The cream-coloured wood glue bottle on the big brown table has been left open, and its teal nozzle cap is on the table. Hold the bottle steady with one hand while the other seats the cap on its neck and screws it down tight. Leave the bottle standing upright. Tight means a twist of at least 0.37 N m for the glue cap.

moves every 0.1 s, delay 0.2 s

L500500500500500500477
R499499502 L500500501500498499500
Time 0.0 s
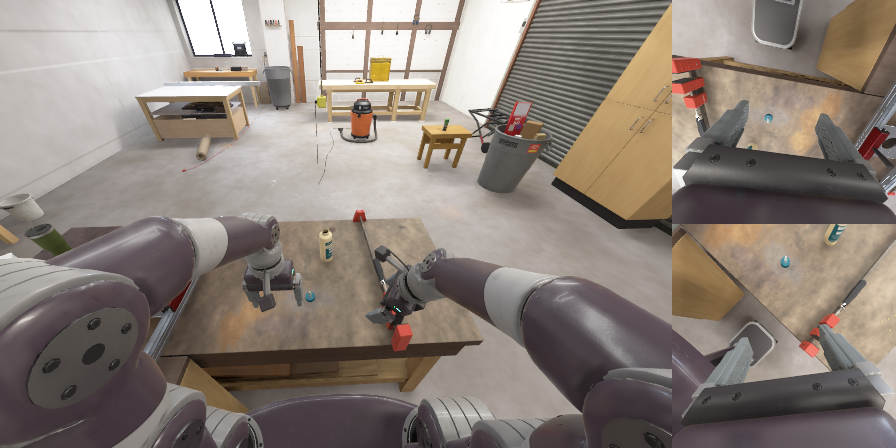C540 R531631327471590532556488582094e550540250 L468630325500600500400500496094e457539266

R498499506501501501500 L500500503500495498500
R495500514502502502500 L499501507499490496500
R492500523503503504500 L499503513498485493500
R490499532504504505500 L499505518498480491500
R489500537505505506500 L499505520498476490500
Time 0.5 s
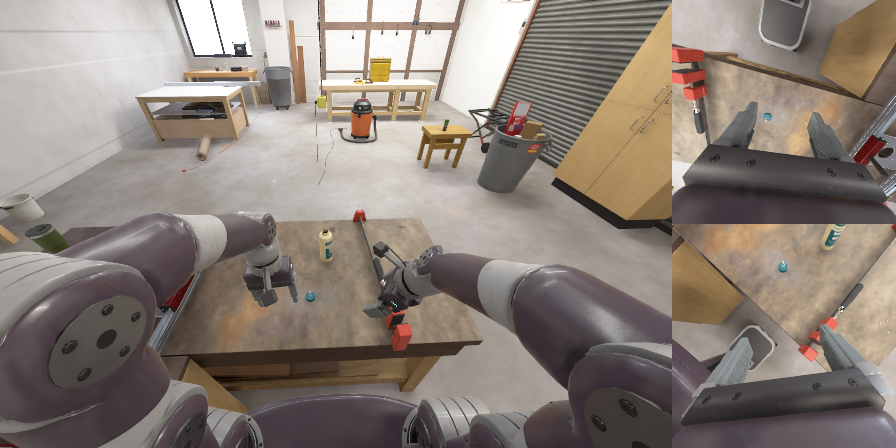C540 R530631332470589534558488581094e550539254 L468630328505600499401504484071e457539268

R488500539506505506500 L500505521497474489500
R488498538506505506500 L500505521497474489500
R488498537506506507500 L500506521498474489500
R488498538507506507500 L500506521498474489500
R488498538507505506500 L500505521498474489500
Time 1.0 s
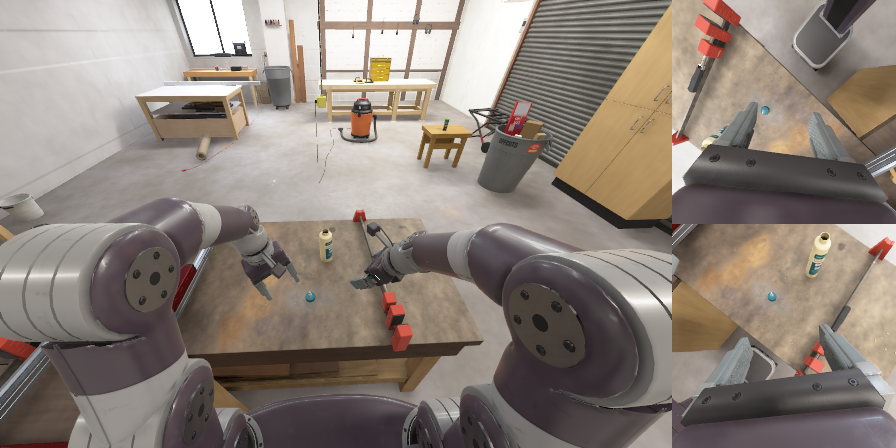C541 R524631350465583543565488575094e549540269 L468633338523597499419519445071e455541278

R488498538506505506500 L500505521498474489500
R488498538506505507500 L500506522498474489500
R488498538506505507500 L500506522498474488500
R488497538507506506500 L500506521498474488500
R488497537507506506500 L501507521498474489500
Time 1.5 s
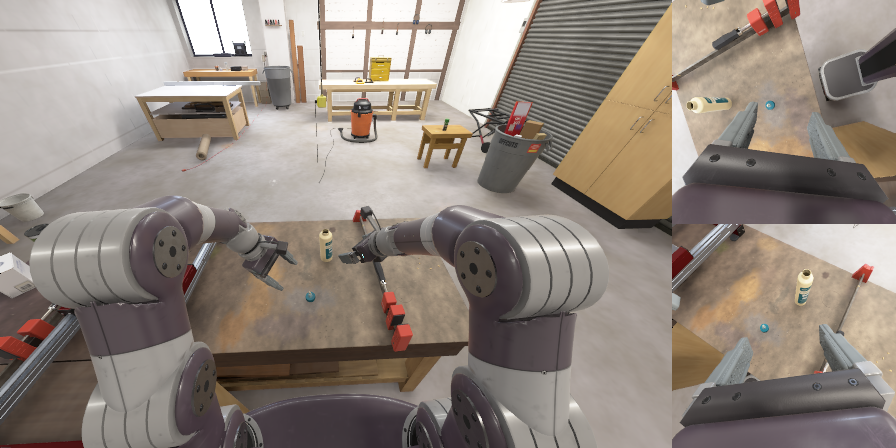C541 R517632373460573556574489566094e547545285 L468638352542590512466528410071e451545287

R488498537506505507500 L501507521498474489500
R488498538506505507500 L501508521498474489500
R488498538506506506500 L502508521498474489500
R488498537507506506500 L502508521498474489500
R488498537507505507500 L502509520498474489500
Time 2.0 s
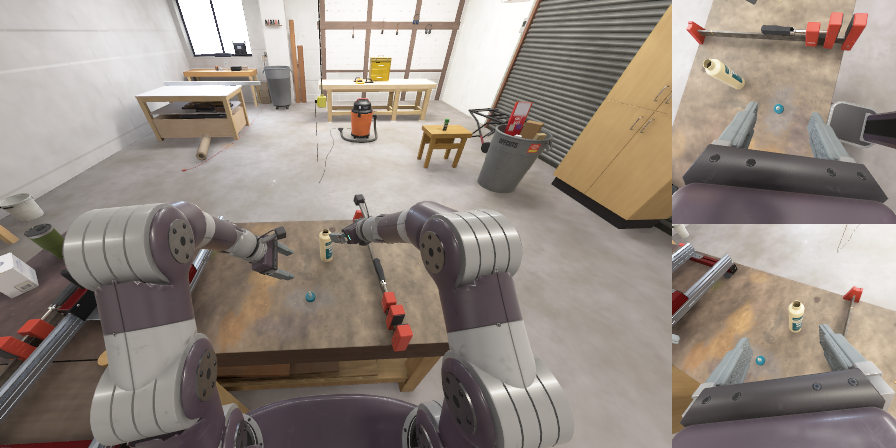C541 R510633395459562567582492557094e544554299 L468642364550581532520525405071e448548294

R488499536506505507500 L503510519498474490500
R488500536506506506500 L504511518498474490500
R488500537506506506500 L504511517498474489500
R488500532506505506500 L504510515499476490500
R490500526505504505500 L504508512499481492500
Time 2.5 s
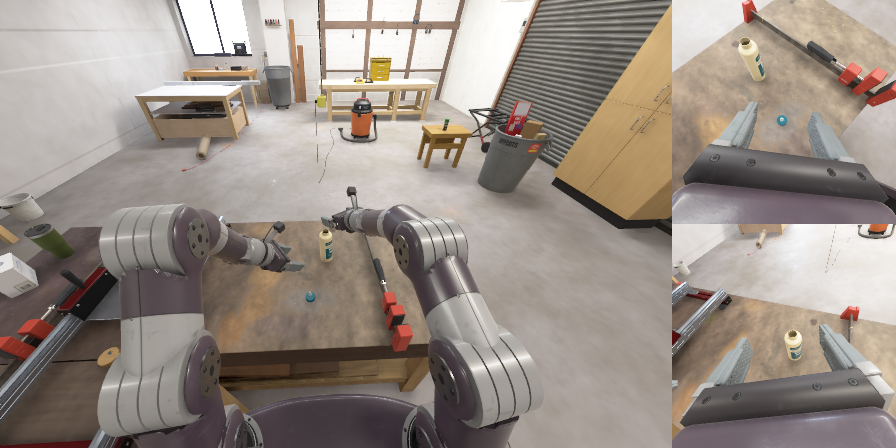C541 R502634415460550577588497548094e539566311 L469649376544573552568511427071e449553300

R493499518504503503500 L504506506499487494500
R496498510503502502500 L503504502499492497500
R498498504 L502501501500495499500
R500498501
hold
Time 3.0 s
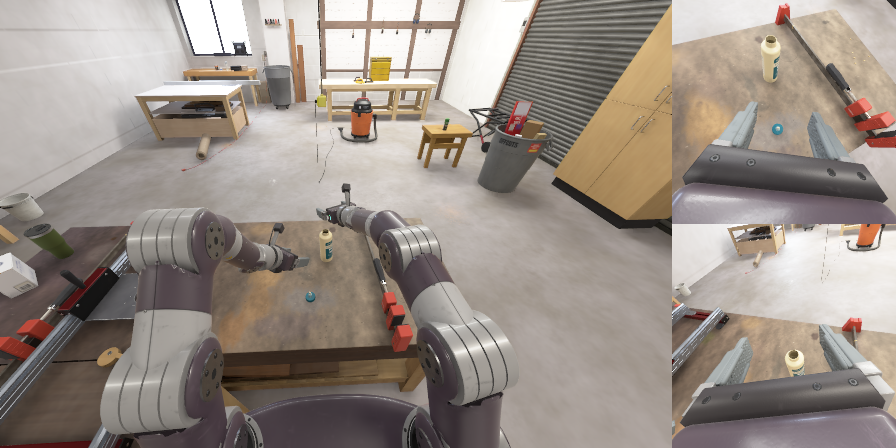C541 R498635426462543582590500543094e536577318 L471653381537570561586500449071e452556303

hold
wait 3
R501498497 L501498497
hold
hold
hold
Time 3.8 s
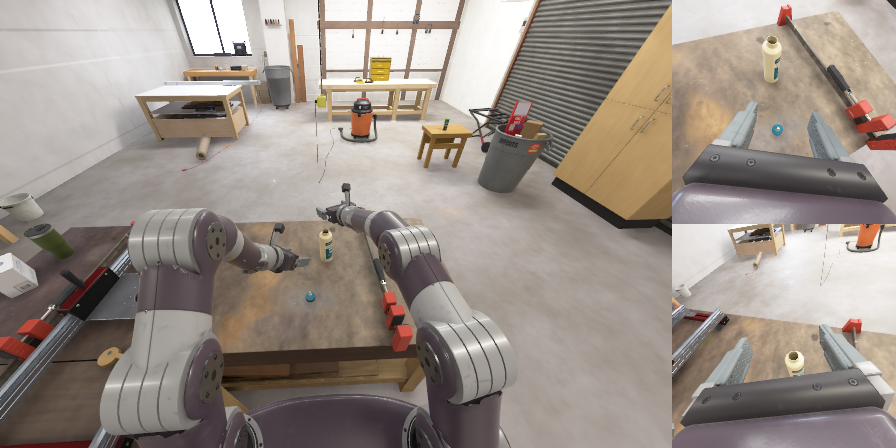C541 R498635427462543582591500543094e535578318 L471653381536570562586500450071e452556303

hold
R500500498 L500500499
R500504498e500506501 L500504499e499505503
R500509498e500512501 L501510499e500511503
R501515499e500516501 L501515499e500516502
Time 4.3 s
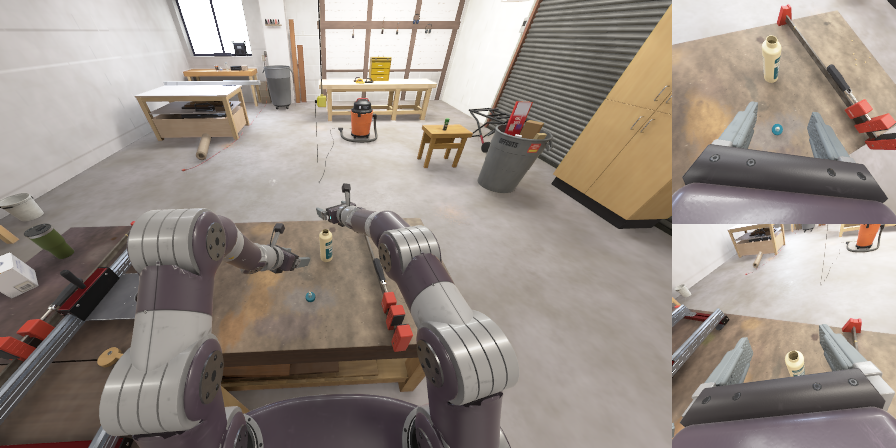C541 R498635426462543582591500543094e535578318 L471653381536570562586500450071e452556303

R501519499e500520502 L501519499e499519503
R501521499e500521502 L500521499e499520504
R500517498e500519501 L500517498e499518502
R500515498e500517501 L500515498e500517501
R500515498e500517501 L501515498e500517501
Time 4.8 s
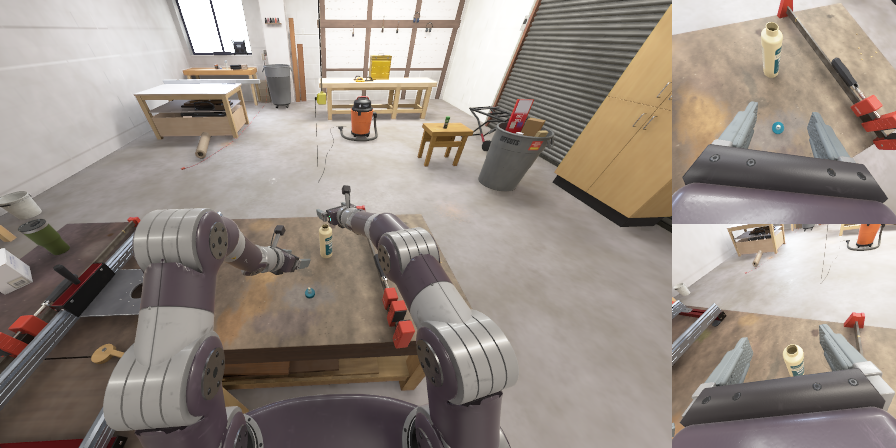C541 R498637427462543582590500543094e535579318 L471655381536570562586500450071e452557304

R501516498e500518502 L501515499e500518501
R501516499e500517501 L501515499e500518501
R500516499e500517501 L500516499e499518501
R500516499e500518501 L500516499e499518502
R500515498e500517501 L500515499e500517501
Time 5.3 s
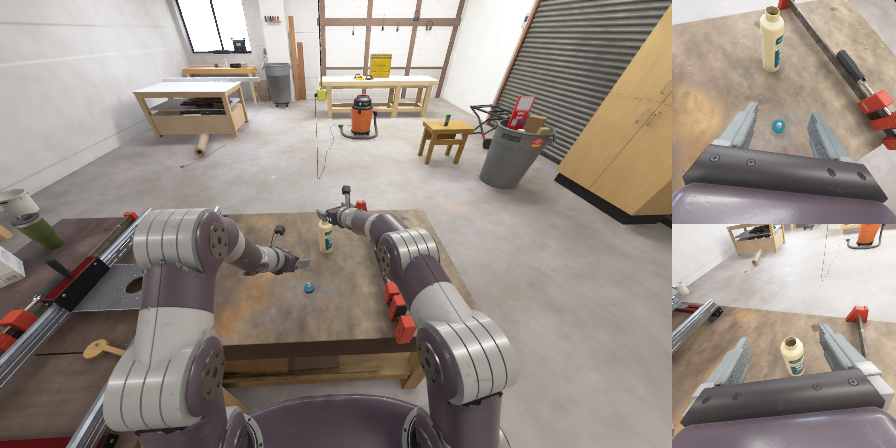C541 R498637427462543582590500543094e535579318 L471655381536570562586500450071e452557304

R500515498e500517501 L501515499e500517501
R500514498e500517501 L501515498e500517501
R501515499e500517501 L500515498e499517501
R501514499e500516501 L500514499e499517501
R500515499e500516501 L501515499e500517501
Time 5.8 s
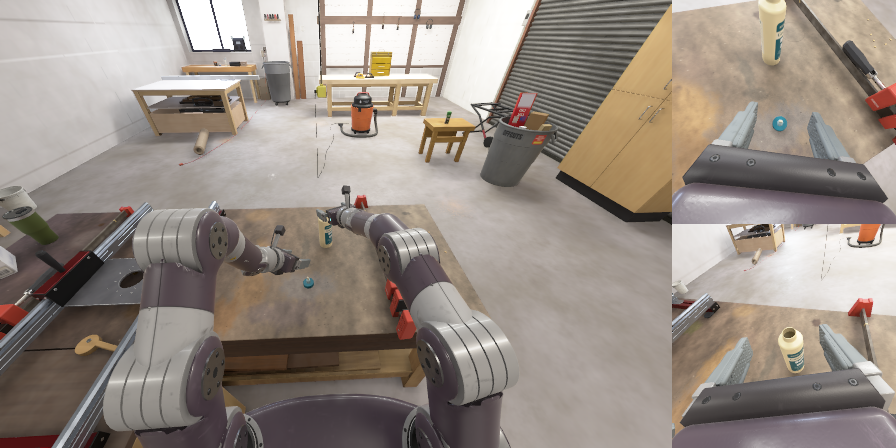C541 R498637426462543582590500543094e535578318 L471655381536570562586500450071e452556304

R500516498e500517501 L501516499e500518502
R500515498e500516501 L500515499e500517501
R501513499e500516501 L500514499e499516500
R501515499e500518501 L500515499e500517501
R500516499e500518501 L501516499e500518502
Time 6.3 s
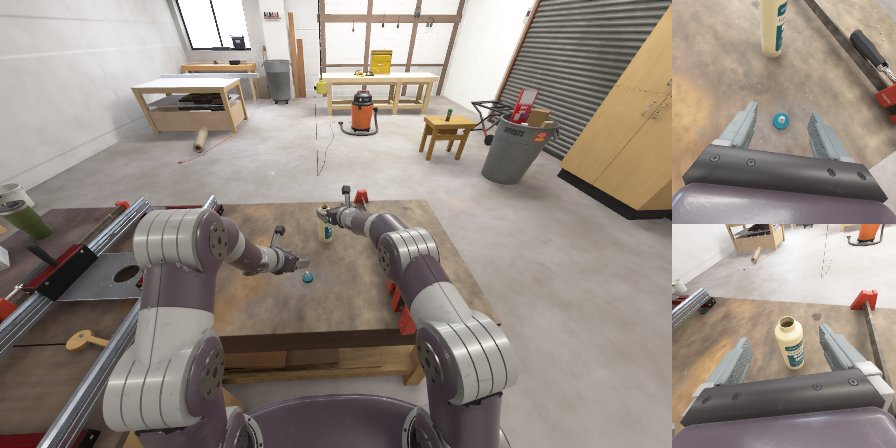C541 R498637426462543582590500543094e535578318 L471655381536570562586500450071e452556304

R500515498e500516501 L501515499e500517501
R500514498e500516501 L500514499e500516501
R501514499e500516501 L500514498e499516501
R501514499e500516501 L500514498e500516501
R500513499e500515501 L501513499e500516500
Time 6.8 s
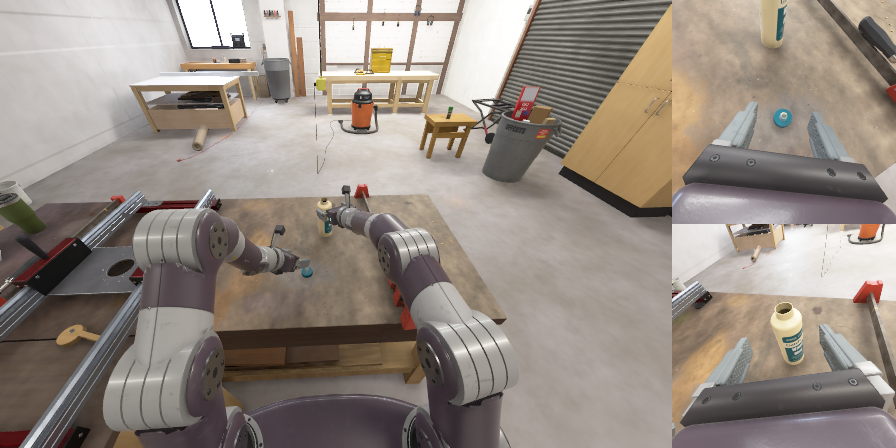C541 R498637426462543582590500543094e535578318 L471655381536570562586500450071e452556304

R500510499e500513500 L501510499e500515498
R500506498e500509500 L500506499e500510498
Re500504499
hold
hold
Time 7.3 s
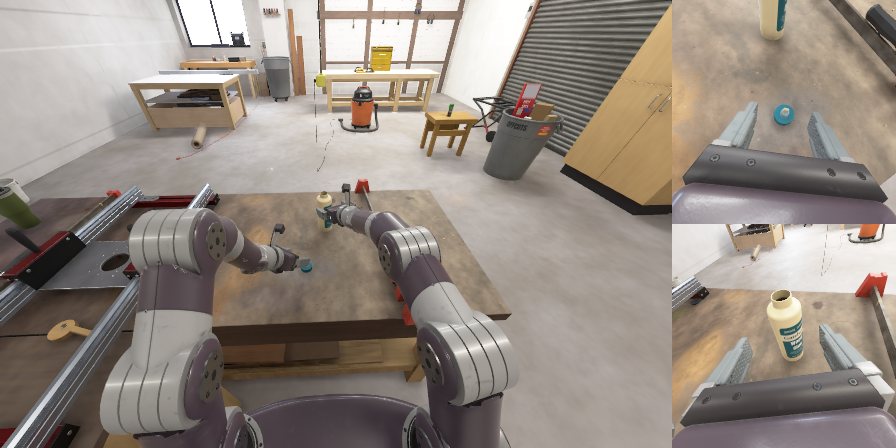C541 R498635426462543582590500543094e535578318 L471653381536570562586500450071e452556303

hold
R501506501501500501500 L503503501500500500491
R500513504502500501500 L505506503
R498520510503500502500 L508512506500501500500
R495525516505501502500 L510517508
R492525521505501502500 L509519509
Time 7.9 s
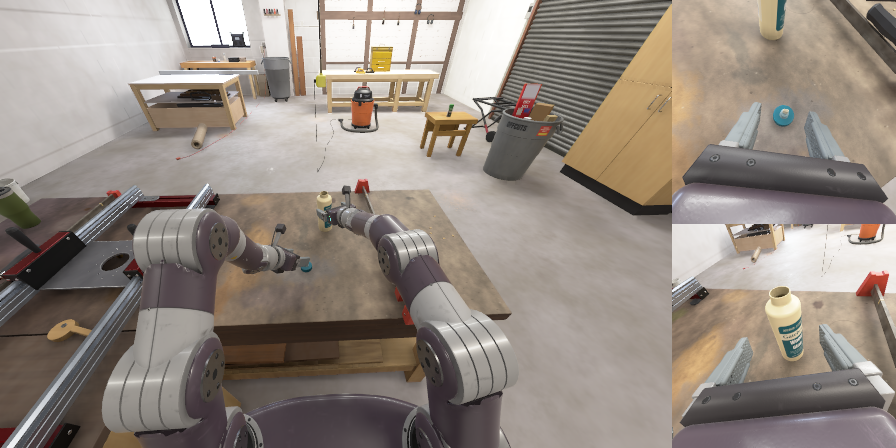C541 R498638428461541582590500543094e535582319 L472654382536570562586500450062e453557305

R490521524505500503500 L508519508
R489516525505500503500 L506518505
R489512523504500502486 L504517503501501500500
R490508519 L502514501
R492505515501501500460 L501511500500500500460
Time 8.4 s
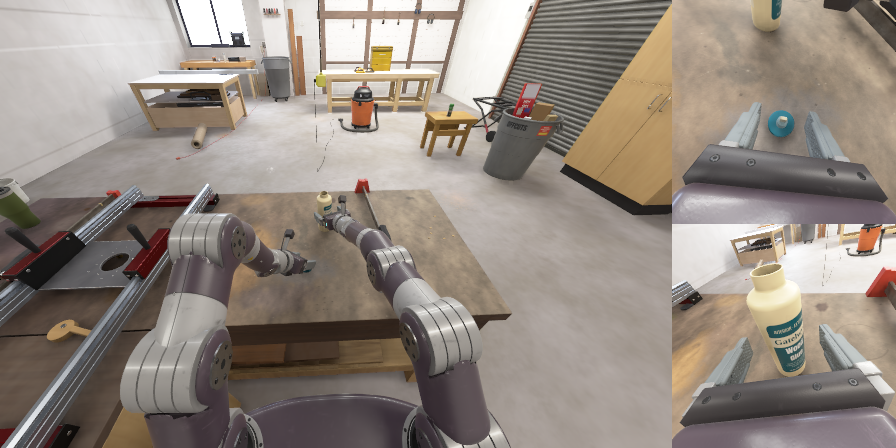C541 R494650438460534585591500542094e532602328 L476664386537570561586500449062e455566312

R495502510501501500460 L501507499500500500460
R498501505501500501490 L501505499500500500460
R499501502500500501490 L501505499499500500490
R500501502500500500490 L501505499499500500490
L501505499499500500490
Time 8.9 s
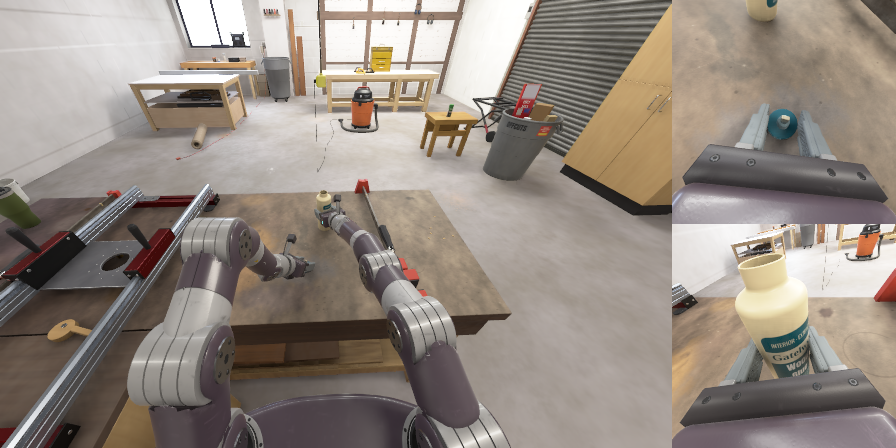C541 R489654448460531586591500542061e530611334 L477670388537569562585500448041e455570316

hold
R500501500
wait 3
R500499500 L501503499
R500493500e501493500 L501497499e500495504
R500484500e500484501 L501488499e500486504
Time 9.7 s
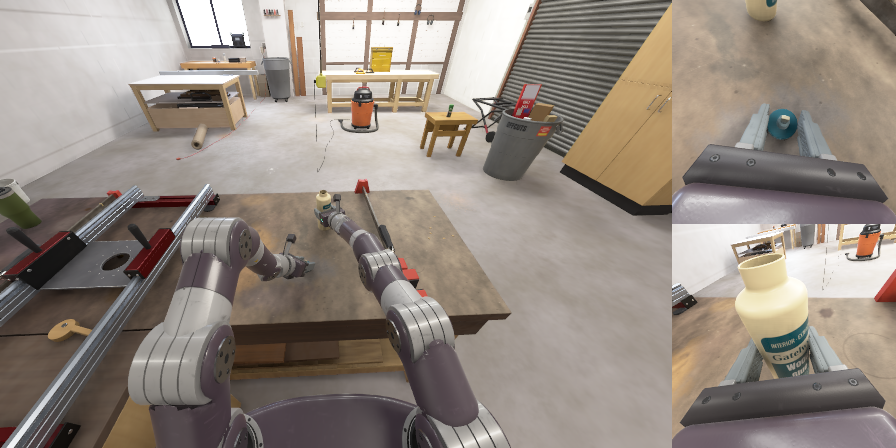C540 R489654448461531586591500542061e530611335 L477670388538569562586500448041e455570316

R500473499e500476501 L501477499e500477503
R501468496e500473500 L500471497e500474501
R501465496e501472500 L500469496e500474499
R501471497e500476501 L500473497e500477500
R501476498501500501500e500479502 L501477499e500479502
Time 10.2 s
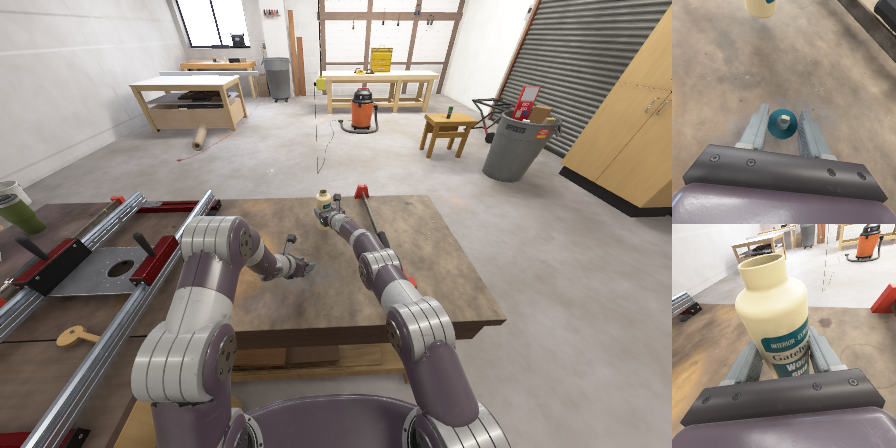C541 R489654447460531586591500542061e530610333 L477670387538570561585500448041e455569315

R501479499e500482501 L501480500e500481503
R501482499e500485501 L500484500e500484504
R500490498 L500491499e500492504
hold
L501499498501500500500
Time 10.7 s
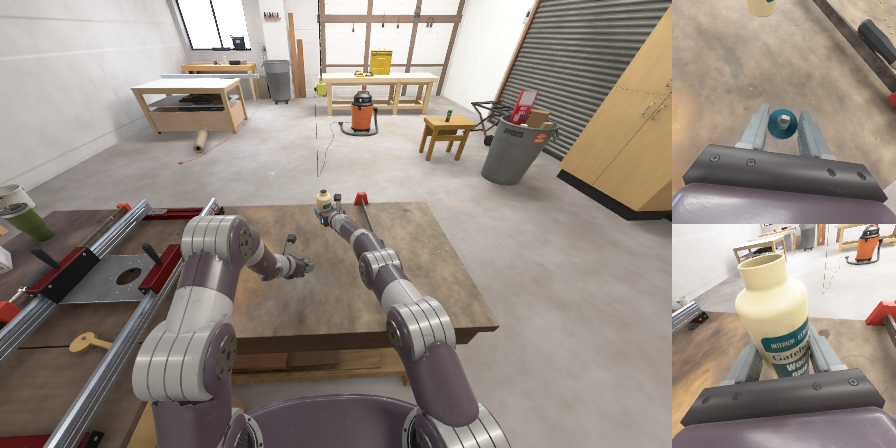C541 R489654448460531586591500542061e530611334 L477671387538570561585500448041e455570315

hold
R501497497
L500498498
R497497492500499500500 L499492498500499500500
R492498485500497500500 L499484498501498500500
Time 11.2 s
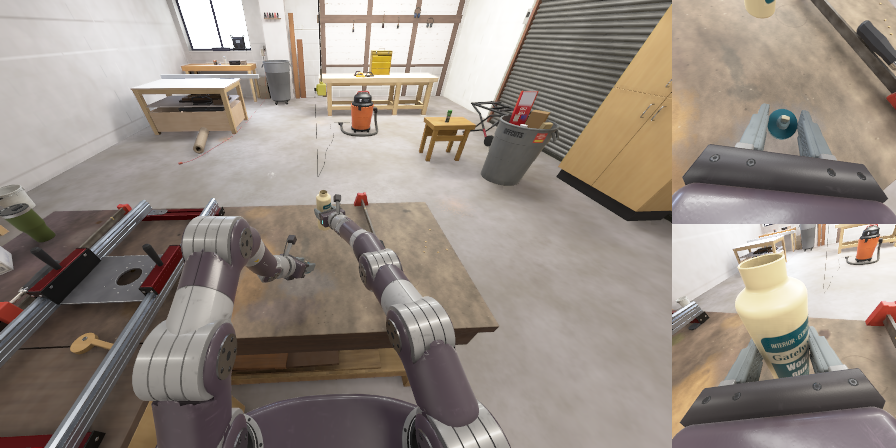C541 R489654447460531586591500542061e530611334 L477671387538569562585500448041e455570316

R482499471501493500500 L494471491503496499500
R472500455501490500500 L487458482504494498500
R467500446500488500500 L480454474504493498500
R465500445500488500500 L475457469504493499500
R465502446500487499500 L472462467504493499500
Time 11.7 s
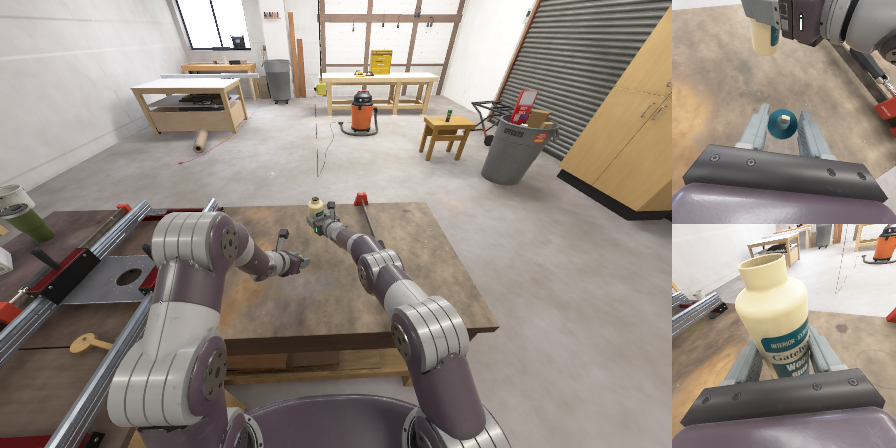C541 R480654432450530581585500552061e528604327 L472656382534566567589500455041e454561306

R465503447500487500500 L470467466504492498500
R466503447500487500500 L469469465504492498500
R466502447501487500500 L468471464504492499500
R466501446501487500500 L467472462504492499500
R466502445500487500500 L466474462504493499500
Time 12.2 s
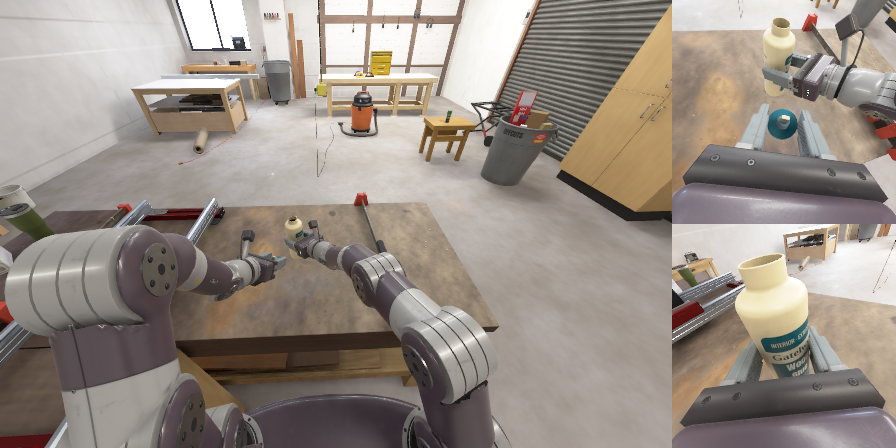C541 R461656404433531568571500570061e524595316 L456636364526558577595500468041e450546282

R466502445500487500500 L467478466503494499500
R467502446500487500500 L470482471502496499500
R470501451500488500500 L476486480
R473501456500489500500 L480490488
R480500466500492501500 L487495497
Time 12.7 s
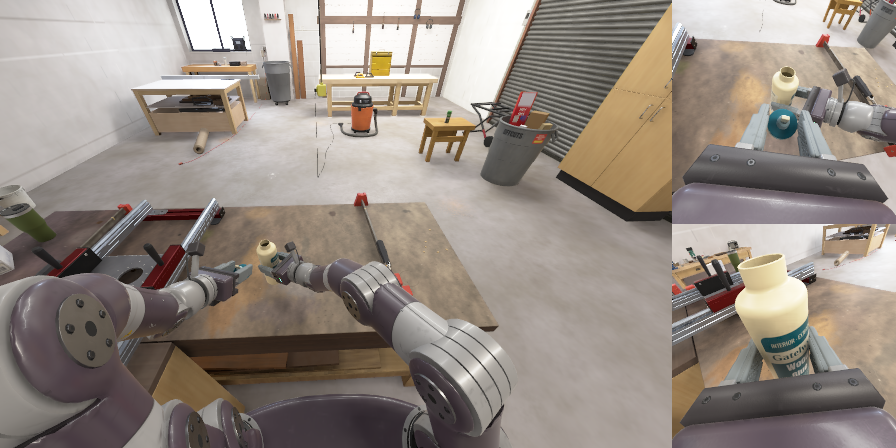C541 R444657378420531552555499584061e519591307 L439625348519553583598500478041e453541262

R488500478500495500500 L496499504
R494499488500497500500 L501500504
L503499501500499500500
hold
hold
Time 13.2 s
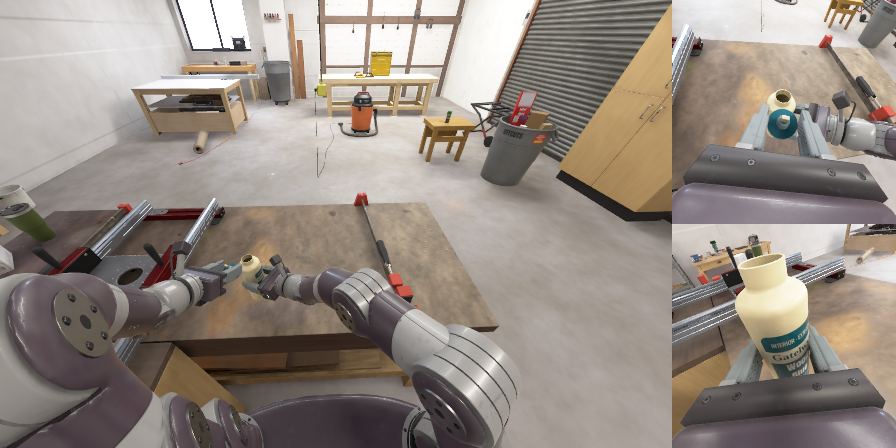C541 R434658363415531541543500590061e516589302 L434623347518553583598500478041e452540262

R501503499 L501504500
R501510499 L501511502
R501516500 L501517504
R501520500 L502520505501500501500
R501522500 L503522505
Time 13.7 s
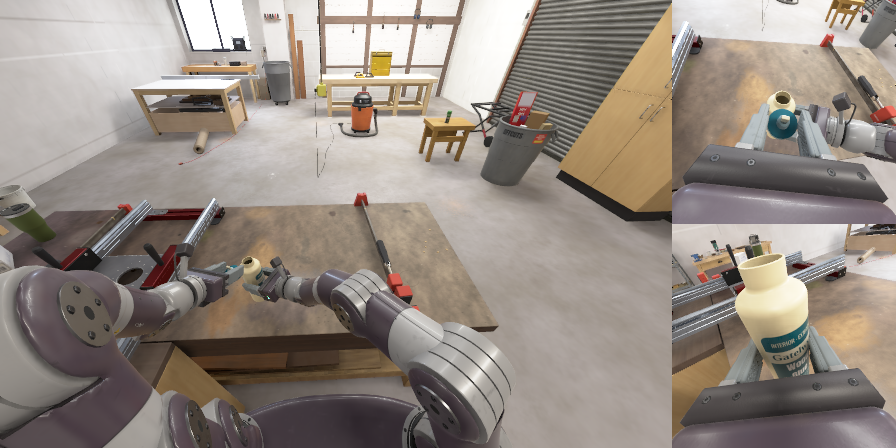C541 R434662363414531541543500590061e515591303 L434626348518553583598500479041e451541264

R502521499 L503522505
R502518499500500501500 L503518504
R502513499 L502513502
R502508499 L502509501
R501503499 L502504500e494503508
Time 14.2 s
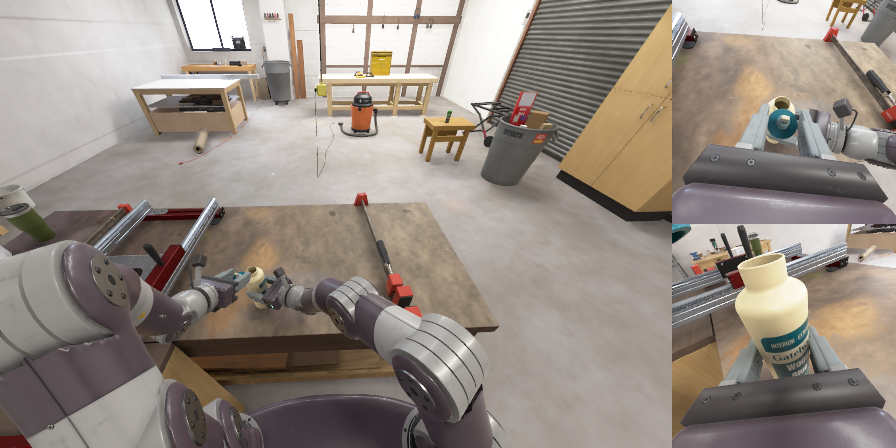C541 R434674363414531541543500590061e513601305 L435638351518553583598500479041e444546274

R501502498 L501501499e496501505
Le498501502
hold
hold
hold
